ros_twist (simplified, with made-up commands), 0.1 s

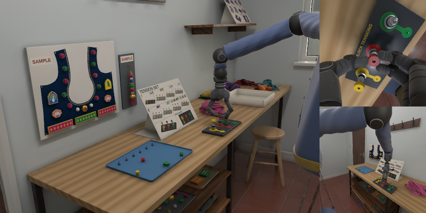R 731 -548 67, 0 0 -100, -91 -41 0, 16, tips 0 -20 158, 15 19 159, -15 18 160. Camera 3 915 581, 61 -75 -26, -78 -62 -4

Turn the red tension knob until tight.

twist: {linear: {x: 0.007, y: 0.000, z: -0.008}, angular: {x: 0.02, y: 0.00, z: -1.88}}
gripper: {position: 0.001}
thumb: {thumb_x: 0.000, thumb_y: 0.000, thumb_z: 0.000}
index: {index_x: 0.000, index_y: 0.000, index_z: 0.000}
middle: {middle_x: 0.000, middle_y: 0.000, middle_z: 0.000}
